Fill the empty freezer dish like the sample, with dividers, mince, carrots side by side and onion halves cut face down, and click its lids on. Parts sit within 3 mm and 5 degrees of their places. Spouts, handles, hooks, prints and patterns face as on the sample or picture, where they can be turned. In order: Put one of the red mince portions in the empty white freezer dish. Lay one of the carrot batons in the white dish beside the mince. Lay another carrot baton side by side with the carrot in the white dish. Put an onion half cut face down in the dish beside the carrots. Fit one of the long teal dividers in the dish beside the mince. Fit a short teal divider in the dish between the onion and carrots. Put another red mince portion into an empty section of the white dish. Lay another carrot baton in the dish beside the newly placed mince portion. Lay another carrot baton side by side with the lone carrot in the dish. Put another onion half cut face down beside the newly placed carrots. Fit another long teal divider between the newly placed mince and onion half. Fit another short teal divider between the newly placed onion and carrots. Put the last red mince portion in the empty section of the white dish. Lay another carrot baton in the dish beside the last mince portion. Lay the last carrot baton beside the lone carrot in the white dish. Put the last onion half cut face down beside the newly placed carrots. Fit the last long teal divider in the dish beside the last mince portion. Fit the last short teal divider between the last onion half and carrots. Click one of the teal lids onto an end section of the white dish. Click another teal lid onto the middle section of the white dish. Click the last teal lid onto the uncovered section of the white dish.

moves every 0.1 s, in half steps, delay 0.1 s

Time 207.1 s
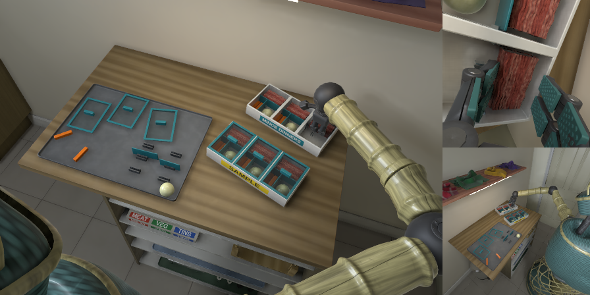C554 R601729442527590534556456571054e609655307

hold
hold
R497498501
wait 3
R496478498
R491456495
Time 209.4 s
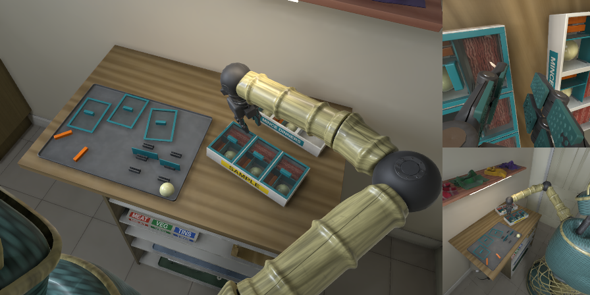C554 R530715429528595515583468545033e592638331

R389500483496522507500e452488556
R390500481496522507500e448486554
R390500481496522507500e447488551
R388498480498522508500e445490552
R390500481498522508500e447490548
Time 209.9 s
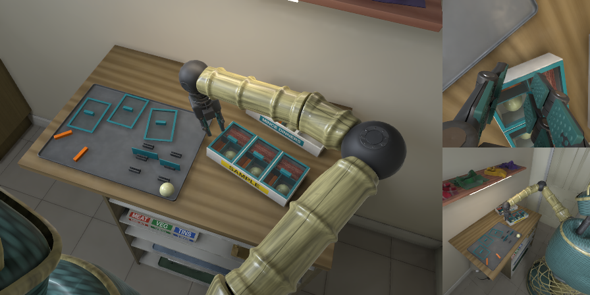C554 R500715424525597507593474528033e578634345

R391500482498522508500e442492548
R390500484498522508500e440494547
R389500483498522508500e439494546
R390500481498522508500e438494544
R391500482500522509500e437496541
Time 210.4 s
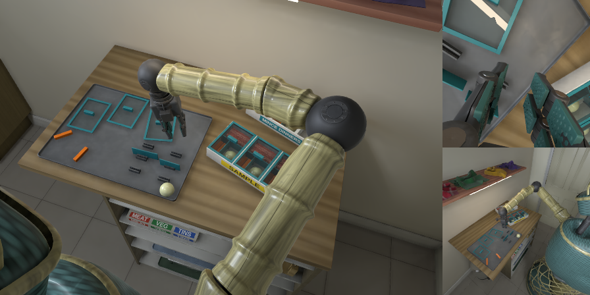C554 R470715419519598502598481508033e561631358

R391500482500522509500e436496538
R391498482500522509500e434498537
R390500481501522507500e430498537
R391500482501520507500e429498534
R390500484502522508500e427498531
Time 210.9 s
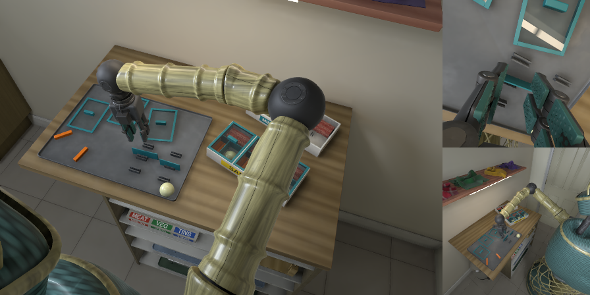C554 R440716414512599498598487488033e543630369

R390502484502522508500e426498528
R390504481502522508500e424500527
R390506481502522508500e423500524
R394510481502520508500e424504523
R406516485502520508500e430506519
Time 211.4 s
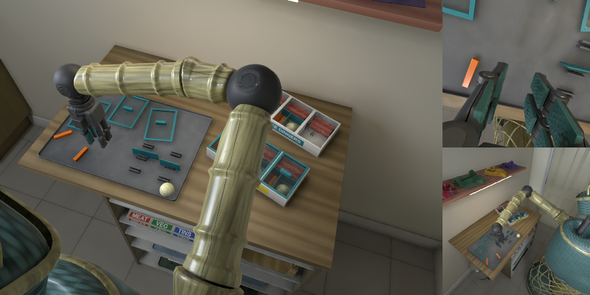C554 R411717409505600499594494468033e521630377

R420522488502520508500e440508515
R439524492503518506500e455510512
R460522494503512504500
R480514496
hold
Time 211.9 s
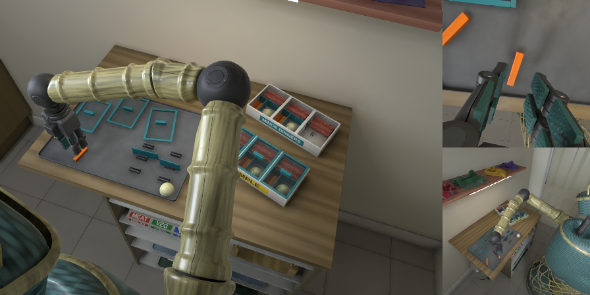C554 R393722407501600500589499454033e505631381

hold
hold
hold
hold
hold
R503502499
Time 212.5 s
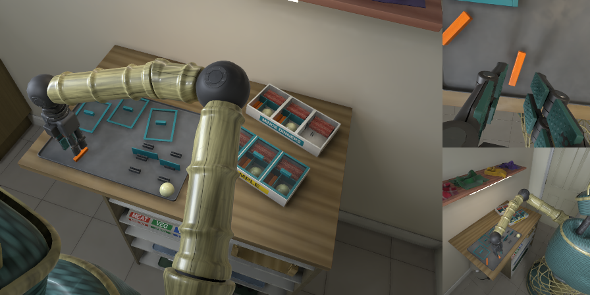C554 R393722407500600500589500454033e505632381

hold
hold
hold
R499514502
R498530504500502500500
R498538504e495524509
